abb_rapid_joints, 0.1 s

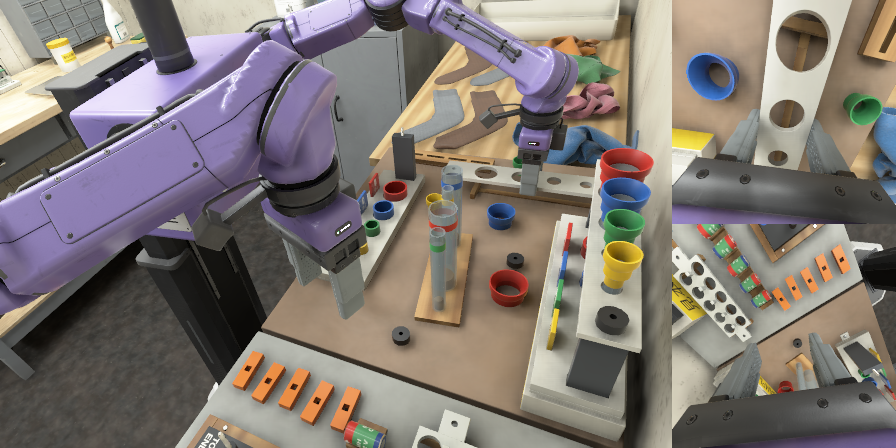R joints 143 72 60 116 -23 -127 27, 414 -315 237, 0 0 -100, -87 50 0, 59. L joints 109 19 49 63 -33 -83 47, 629 175 50, 0 0 -100, 15 99 0, 56. Torso joints 720. Base. Camera 578 -599 583, -35 70 -63, 93 32 -16
T_ROB_R: MoveAbsJ [142.6,71.7,59.5,115.7,-22.7,-126.6,26.7], vmax, fine, tool0;
T_ROB_R: g_MoveTo 59.5;
T_ROB_L: MoveAbsJ [109.0,19.2,49.1,63.3,-33.0,-82.9,46.9], vmax, fine, tool0;
T_ROB_L: g_MoveTo 55.6;
Set_torso [720.1];
Set_base [0.0,0.0,0.0];

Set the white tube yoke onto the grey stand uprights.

T_ROB_R: MoveAbsJ [142.8,71.6,59.6,115.5,-22.4,-126.8,26.8], vmax, fine, tool0;
T_ROB_L: MoveAbsJ [117.0,21.7,51.5,69.0,-29.1,-90.6,47.2], vmax, fine, tool0;
T_ROB_L: g_MoveTo 46.6;
Set_torso [718.4];
